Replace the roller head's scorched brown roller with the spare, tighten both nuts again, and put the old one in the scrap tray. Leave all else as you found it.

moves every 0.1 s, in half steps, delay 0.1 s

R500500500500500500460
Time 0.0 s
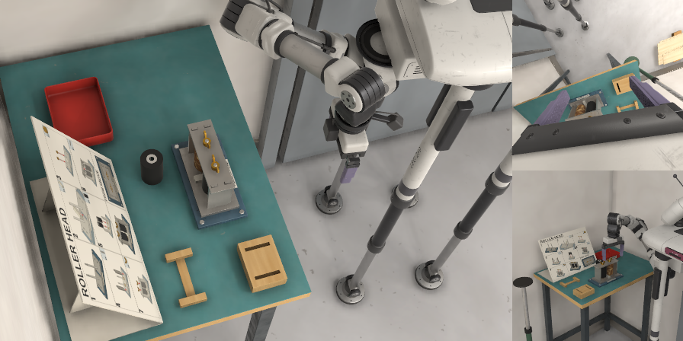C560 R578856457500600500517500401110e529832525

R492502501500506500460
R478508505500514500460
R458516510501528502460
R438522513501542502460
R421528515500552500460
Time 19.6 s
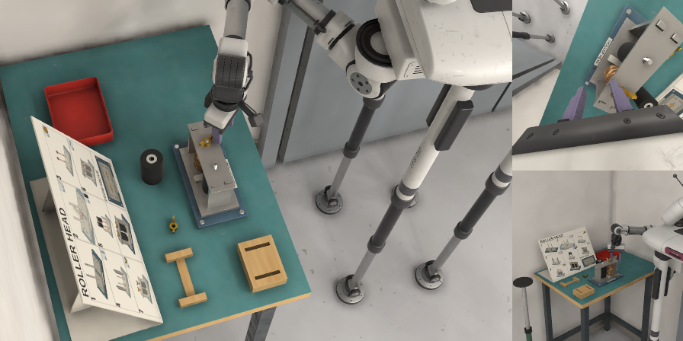C560 R521894492500600500452500412044e538853580

R460500514
R462500497500504500500
R468500483500504500500
R479500472501506502500
R491500465
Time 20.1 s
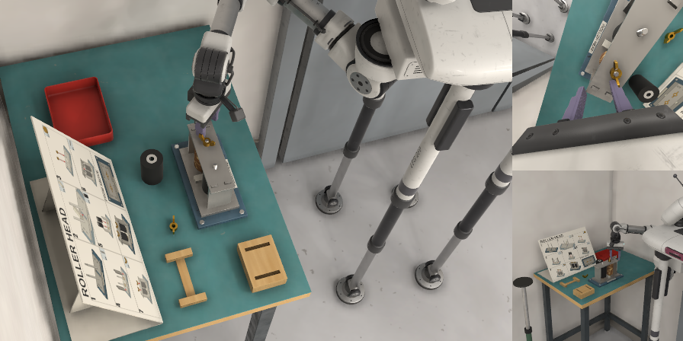C560 R512894494501600500449501414043e537853579

R509500461499504503500
R523500463498504501500
R534500474500504500500
R541500484500504500500
R540500497500504500500
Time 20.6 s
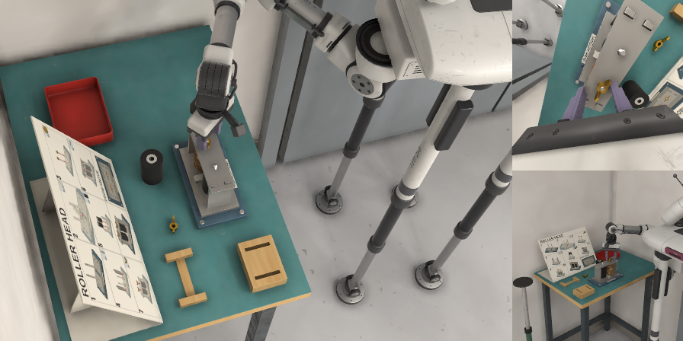C560 R514894486500600500445500417044e534851573

R536500512499504498500
R525500526499504498500
R511500534500504500500
R495500537500504500500
R481500535500504500500
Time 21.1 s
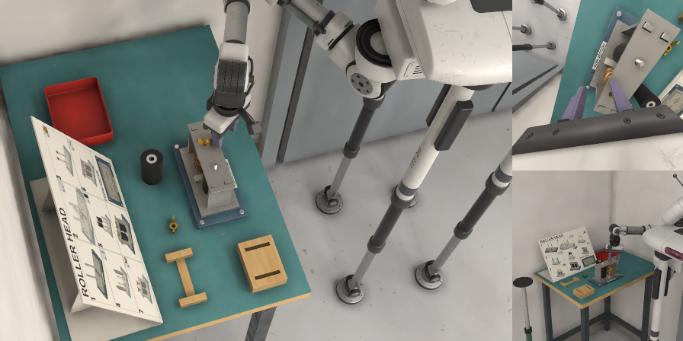C560 R522894489500600500442500419044e537851578

R468500527502504499500
R460500518502506499500
R460500503500506500500
R466500489500504500500
R478500475500504500500
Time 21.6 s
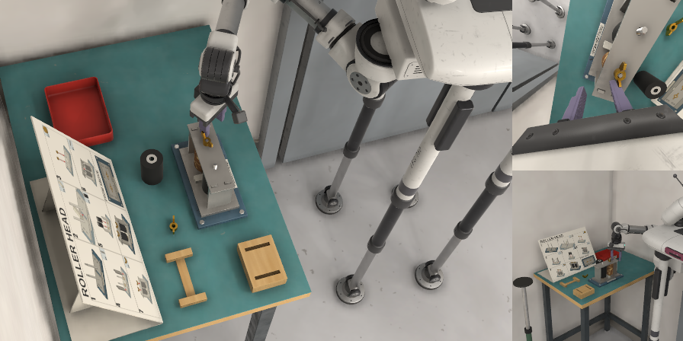C560 R514894495500600500438500421043e539852581

R487502466
R503502462501504502500
R518500461501506502500
R532500468
R540500478498504501500
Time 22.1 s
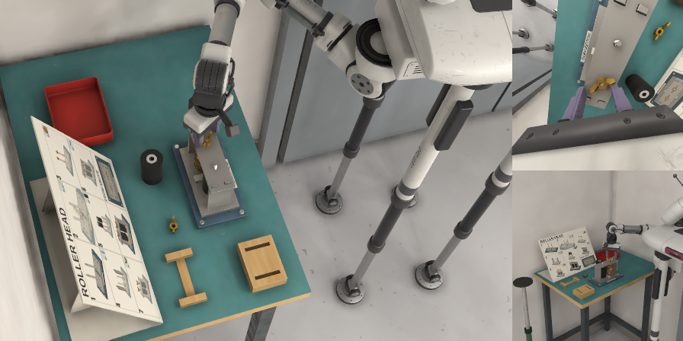C560 R513895487500600501435500424044e534850574

R541500495499504498500
R535500510499504498500e513492514
R525500522500504500500
R517498532500504500500
R501498537499504498500
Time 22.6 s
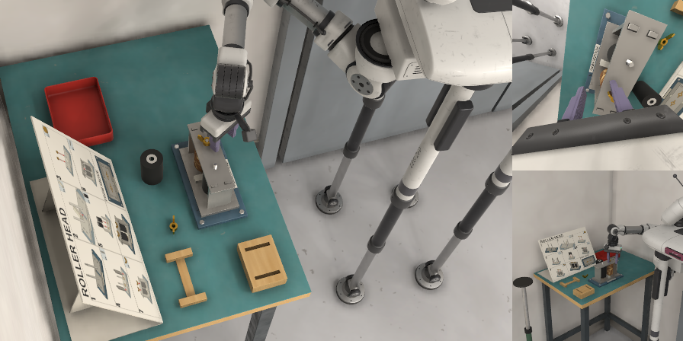C560 R522895486499600500432500426044e536848575

R486500537499504498500
R473502532502504499500
R465500524502506499500
R460500509
R464500492500504500500
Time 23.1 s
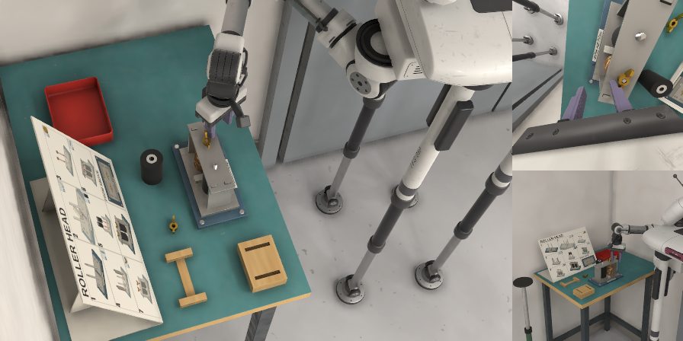C560 R518894495500600500429500429044e540850582

R472500477501504502500
R483500468501506502500
R498500461
R511500460500504500491
R507500471
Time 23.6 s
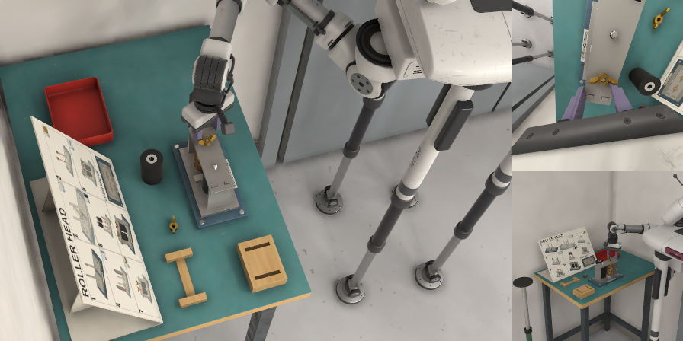C560 R512894489500600500427500432043e536849575

R499500483500500500460
R498500495500500500465
R500500500
hold
R501500502500492500500
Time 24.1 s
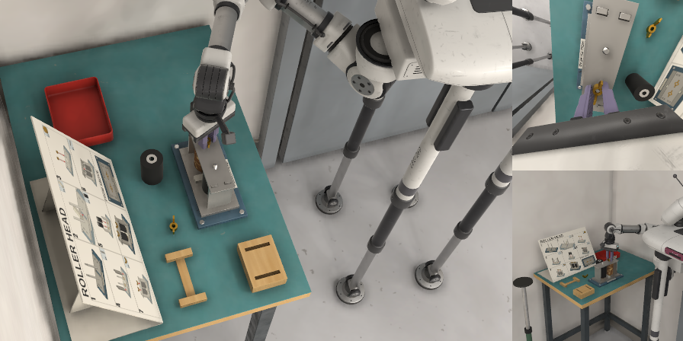C560 R512894484500600500426500433017e534848572

R501500502500454500500
R501498502500412500500
R500496500500396500500e491524500
R500494500500404500500e502494499
R500494500500442500500
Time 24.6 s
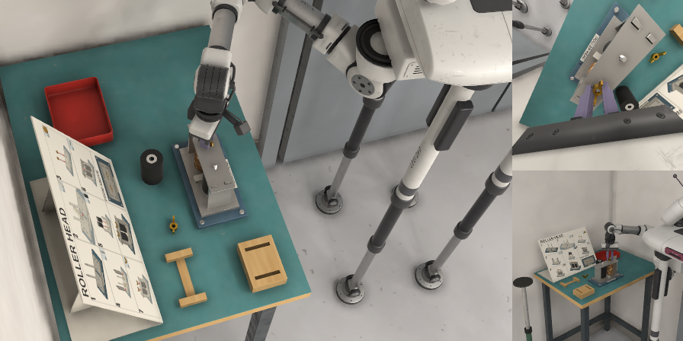C560 R512894485500600500471500404017e532853572

R500496500500480500500
hold
hold
R500486500
R497470497500504500500
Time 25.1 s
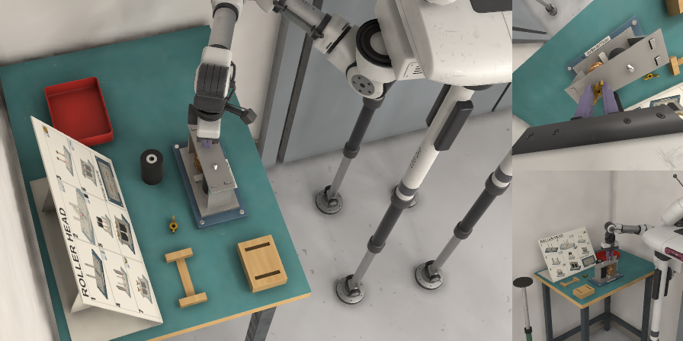C560 R512893484500600500497500400017e533852571

R486468482500518500500
R470476467500536500500
R453488449500556500500
R440498435500572500500
R435506428499580503500
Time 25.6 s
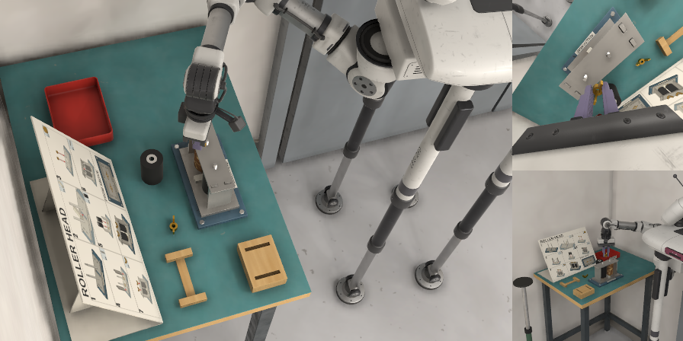C560 R506887478500600500471500404017e531846563

R435514428499580503500
R448540442499564503500
R462572460499544503500
R480592480498524501500
R495598494
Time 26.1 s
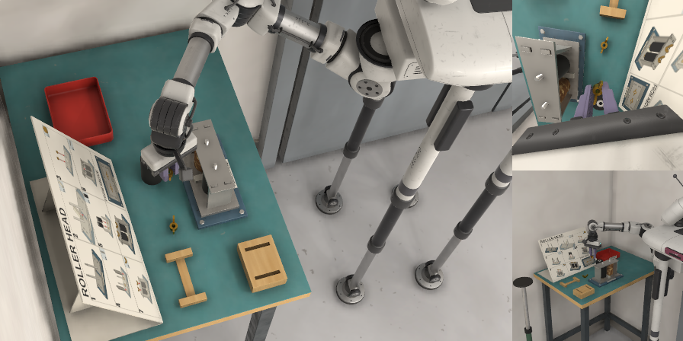C560 R492896461500600500420500440017e525845545

R500600500
R500594500
R502576499
R502556499
R501538502
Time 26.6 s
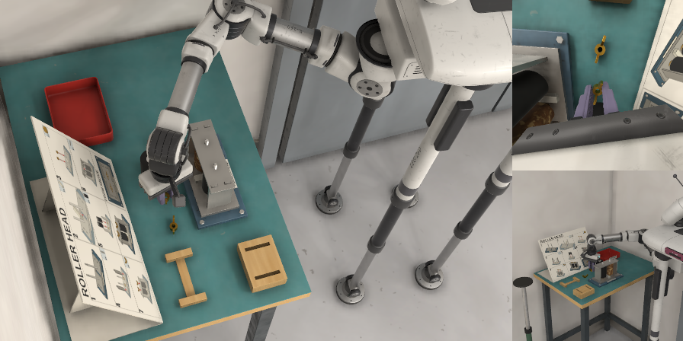C560 R491921460500600500418500442017e521857546

R501526502
R500512500
hold
hold
R500502500500500500515
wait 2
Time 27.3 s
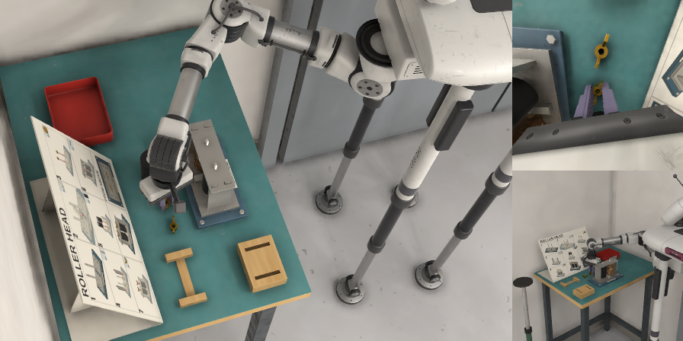C560 R491926461500600500418500442017e521860546

hold
hold
hold
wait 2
R500482500
R500462500500502500540
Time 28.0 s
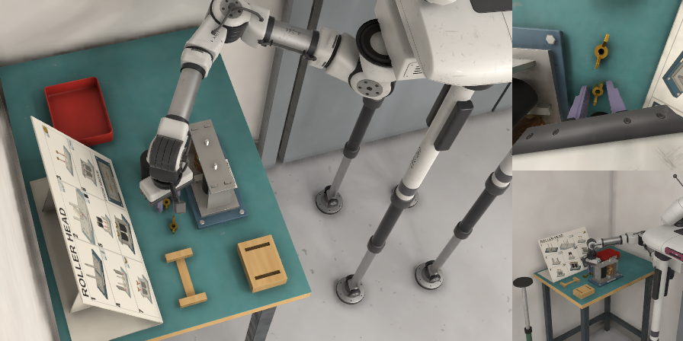C560 R491925461500600500418500442032e521859546

R498436501500508500540
R500416500500516500540
R500402500500524500540
R503396501500528500530
R512400508500528500500
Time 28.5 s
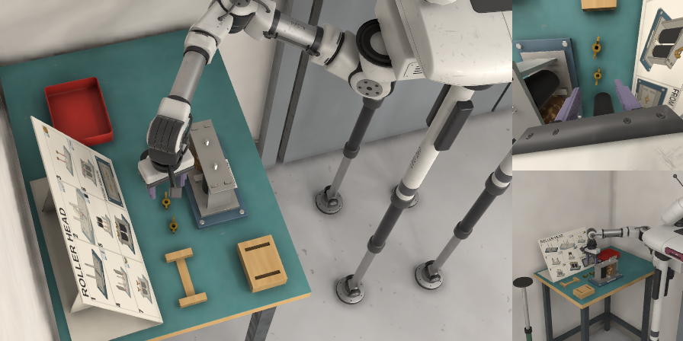C560 R491905461500600500411500455067e523851546

R527410516502524499500e515468515
R553442535502516499500e516484541
R574478552500508500500e525486566
R583496557e529492575
R579504554e528496567
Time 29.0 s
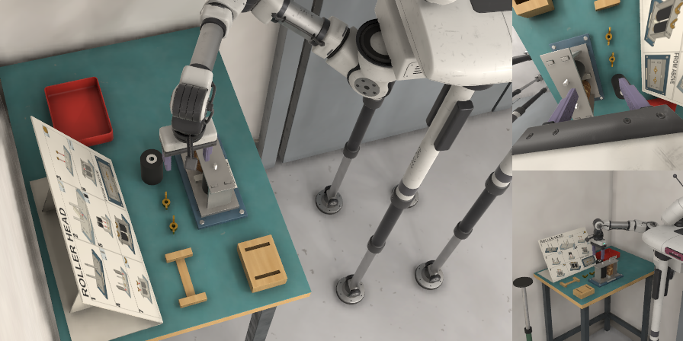C560 R504889470499600500405499469076e529842554

R559522539
R534540522
R515546509
R503542503
R501524502
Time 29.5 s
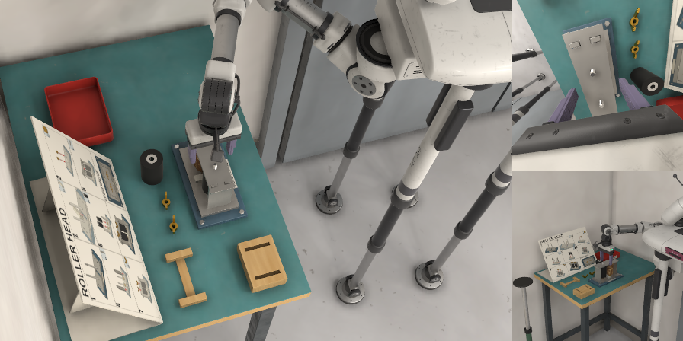C560 R515898477500600500405500469076e532845566

R500508500
hold
R500500500500500500460
R500500500500500500460
R500500500500500500460
hold
R500500500500500500460
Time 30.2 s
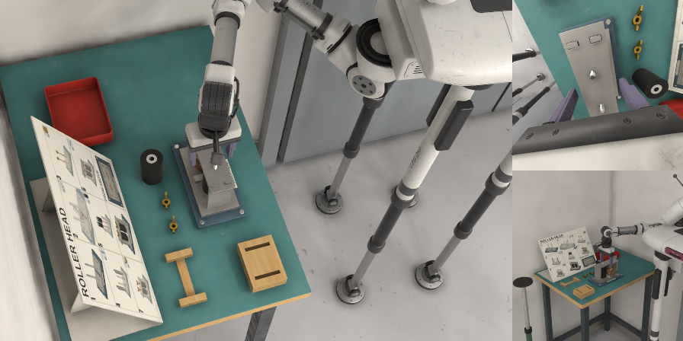C560 R515899477500600500405500469072e532845566

R500500500500500500460
R500500500500500500490
R500500500500500500490
R500500500500500500490
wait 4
R500488500
R500476500
R500470500
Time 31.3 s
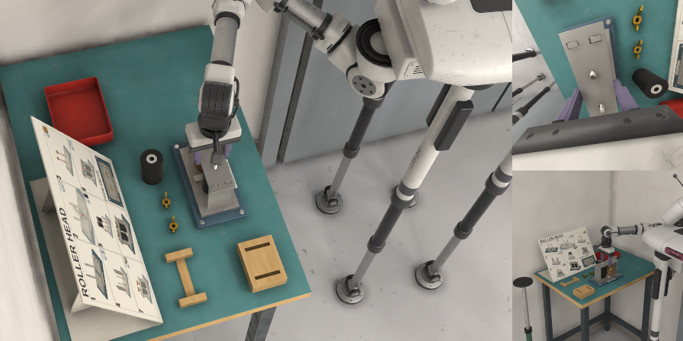C560 R515897477500600500405500469055e533844566

R501468497
R497466484
R493466464
R489478432
R485492408e461516408
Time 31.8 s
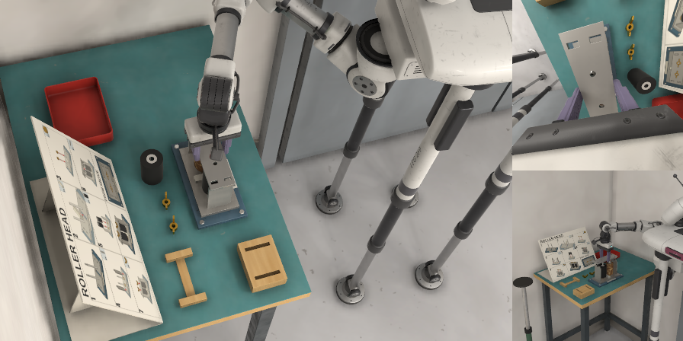C560 R514889473500600500405500469055e532841562

R483500398e459528398
R480502397
R482500396
R482500396
R482504396
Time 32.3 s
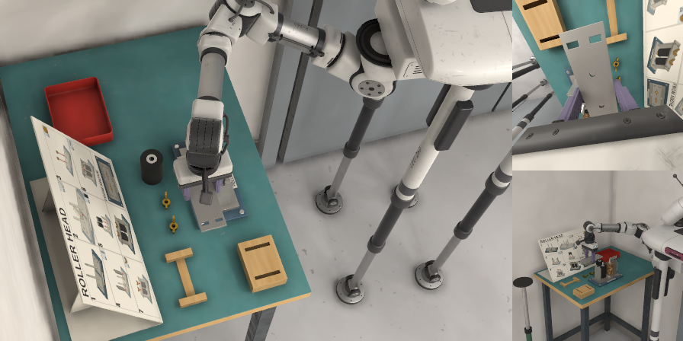C560 R510888446501600500405501469055e524844535

R483510398
R483524403
R484544411
R488568433
R492588458
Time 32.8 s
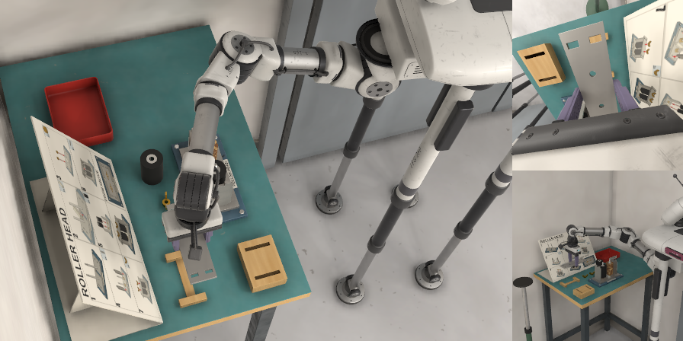C560 R505894420501600500405501469055e524848507

R494598481
R498598495
R500580500
R501560502
R499540503
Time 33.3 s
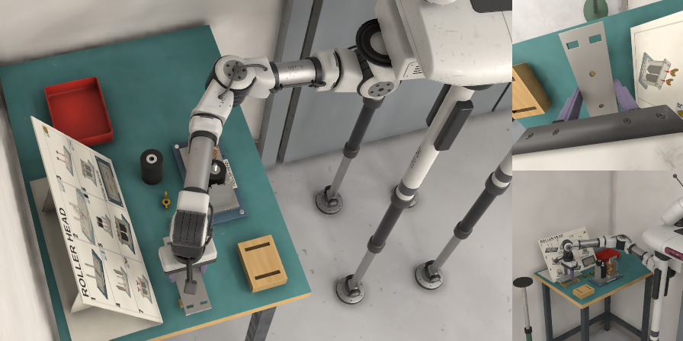C560 R504918414500600500405500469055e522860503

R500526500
R500510500
R500502500
hold
hold
R500502500500500500521
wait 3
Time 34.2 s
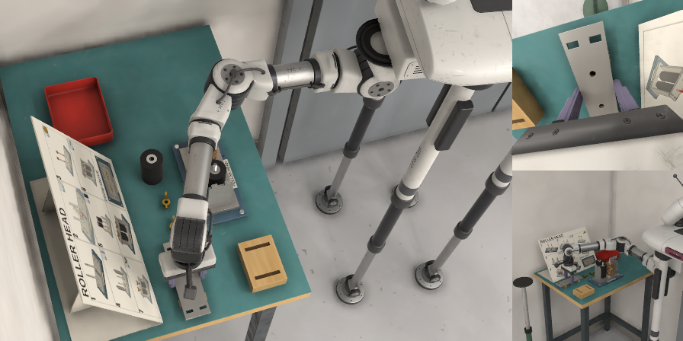C560 R504925414500600500405500469055e522863503

hold
hold
hold
hold
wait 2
R500480500
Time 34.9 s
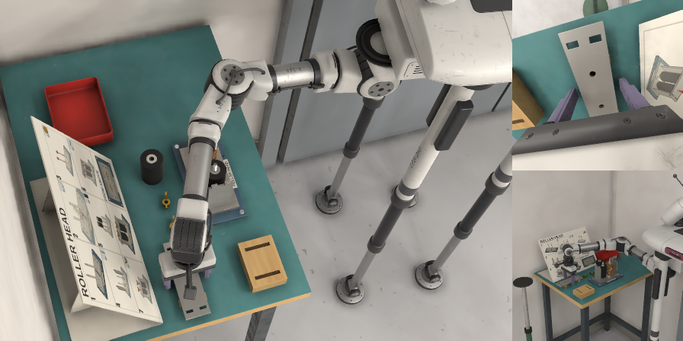C560 R504925414500600500405500469076e522863503

R500458500
R501428502
R502408504
R501398517
R504398533
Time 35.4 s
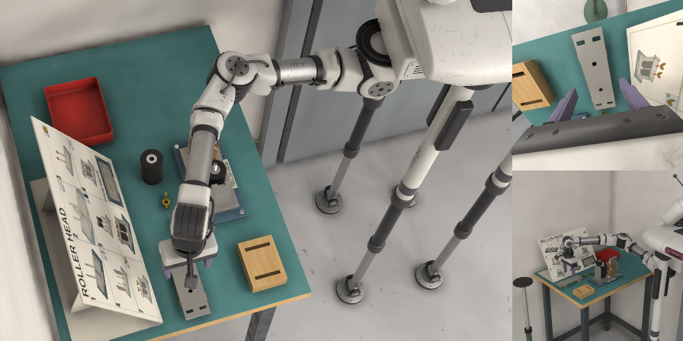C560 R504908415500600500405500469076e523857503

R506412558
R510434581
R511460598
R513480608
R513494612
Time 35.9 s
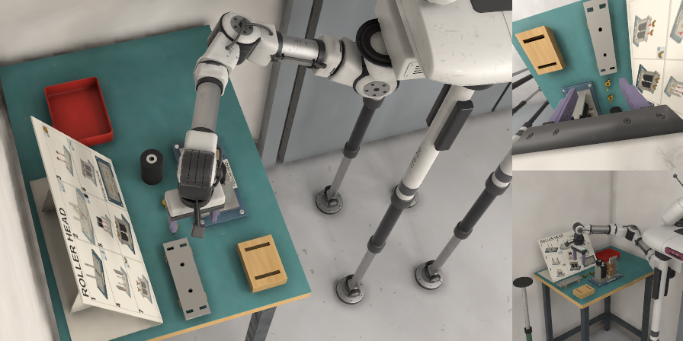C560 R506889435499600499405499469076e523845520

R513500612
R513502612
R513502612
R513502612
R514504610
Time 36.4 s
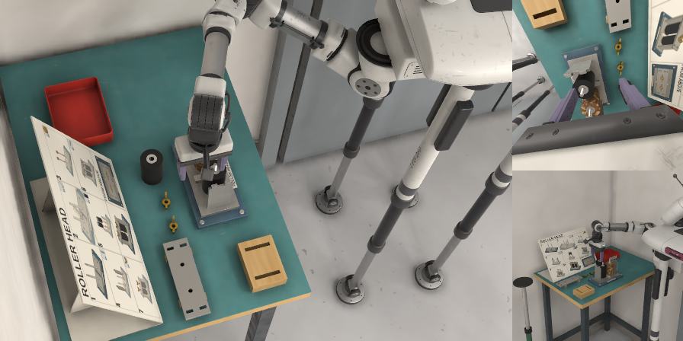C560 R510889465499600499405499469076e527844551

R512516595
R510532577
R506552543
R502568514
R498564501
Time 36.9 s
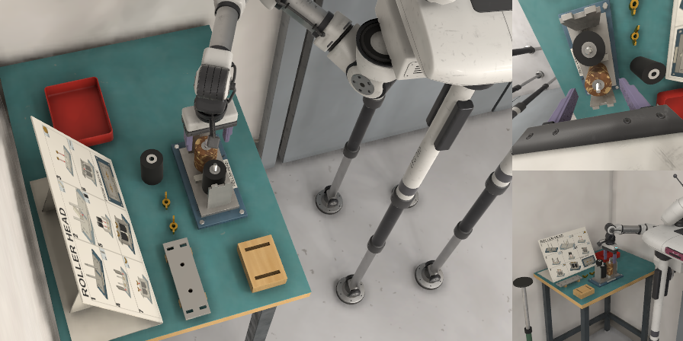C560 R513899485500600500405500469076e534850573

R500548500
R500526500
hold
hold
R500500500500500500460
R500500500500500500460
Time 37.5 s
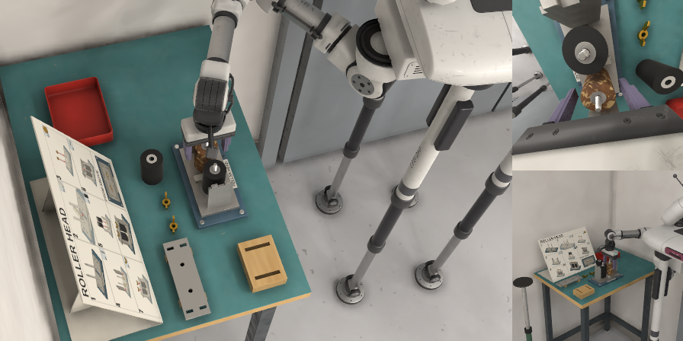C560 R512906485500600500405500469076e533853573

R500500500500500500460
R500500500500500500460
R500500500500500500460
R500500500500500500490
R500500500500500500490
R500500500500500500490
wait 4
R500480500
